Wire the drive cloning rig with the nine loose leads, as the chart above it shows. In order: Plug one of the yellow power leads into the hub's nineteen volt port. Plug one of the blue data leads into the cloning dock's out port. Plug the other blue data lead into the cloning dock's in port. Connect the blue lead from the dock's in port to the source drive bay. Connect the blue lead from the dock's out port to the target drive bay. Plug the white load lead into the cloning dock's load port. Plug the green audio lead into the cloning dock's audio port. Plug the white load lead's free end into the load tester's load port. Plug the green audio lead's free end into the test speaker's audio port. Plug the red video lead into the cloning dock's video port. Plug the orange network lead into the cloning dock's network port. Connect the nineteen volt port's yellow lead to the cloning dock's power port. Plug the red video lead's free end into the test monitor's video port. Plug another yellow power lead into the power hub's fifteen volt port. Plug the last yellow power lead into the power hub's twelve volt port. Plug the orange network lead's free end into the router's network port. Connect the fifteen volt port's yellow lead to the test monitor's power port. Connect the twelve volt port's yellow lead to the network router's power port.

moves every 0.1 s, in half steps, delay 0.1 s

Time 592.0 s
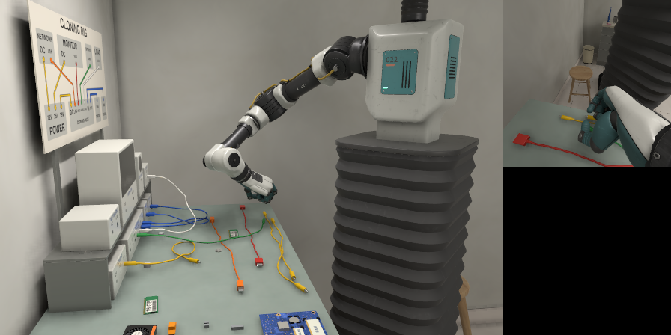C512 R509599577503586552600500495007t517531606i518563607m506543574r490541566l478539560e519518604

R491552461500550500500
R510554472499538502500
R518544484499526502500
R517528492499516502500
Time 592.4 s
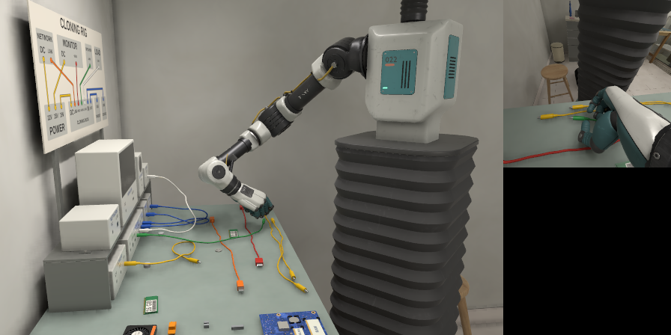C512 R508609570519585548593499464007t517531606i518563607m506543574r490541566l478539560e523531598

R511512496
hold
hold
hold
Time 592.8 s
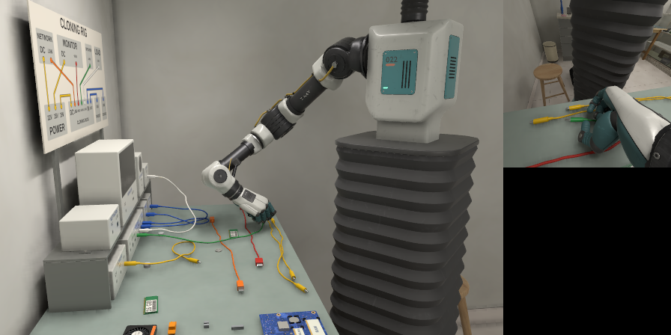C512 R510612570521586547591500459007t517531606i518563607m506543574r490541566l478539560e525533597

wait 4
R501498498
hold
R499500497
hold
R501498498
hold
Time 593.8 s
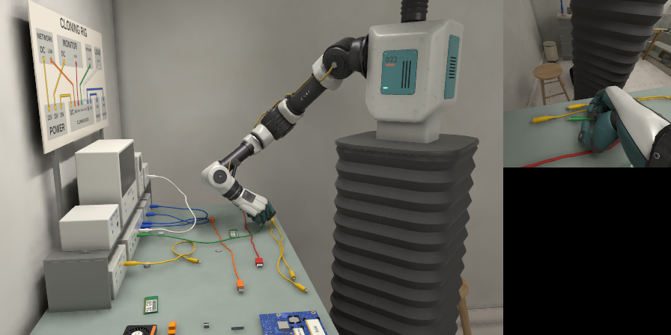C512 R510612570521586547591500459007t517531606i518563607m506543574r490541566l478539560e525534597

hold
R503500503500492500500i500499500
R508506508500482500500
R510510511500476500500
R512512514502474501500
